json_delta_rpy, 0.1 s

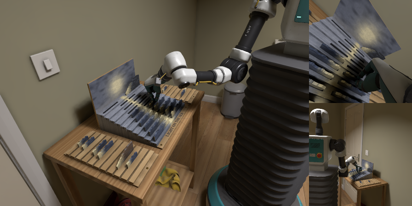R 466 -363 925, -12 -12 -99, 43 -90 6, 0, tips 15 36 125, 16 53 126, 7 45 65, -10 42 58, -22 41 52. Base. Camera 853 284 1354, -44 -73 -52, -84 54 -6

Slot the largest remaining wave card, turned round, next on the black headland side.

{"arm": {"grip": 0.05, "thumb": {"thumb_x": -0.1, "thumb_y": -3.5, "thumb_z": -0.3}, "index": {"index_x": -1.0, "index_y": 5.1, "index_z": -0.5}, "middle": {"middle_x": 0.0, "middle_y": -0.5, "middle_z": 1.0}, "ring": {"ring_x": 0.2, "ring_y": 0.7, "ring_z": 1.1}, "little": {"little_x": -0.2, "little_y": 0.0, "little_z": 1.1}}}
